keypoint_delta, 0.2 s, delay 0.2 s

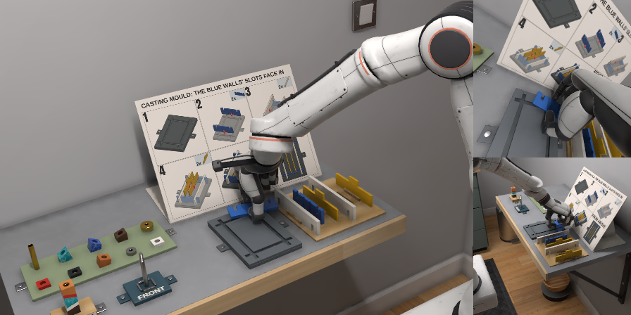R -25 785 1216, 0 100 2, -24 -2 97, 17, tips 24 40 154, 24 93 156, 9 64 89, -15 60 80, -31 59 73. Camera 803, -4 47 88, 100 8 0

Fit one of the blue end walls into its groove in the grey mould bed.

R499483501496500514504500484t500503499i501497499m500499500r500501500l501500500
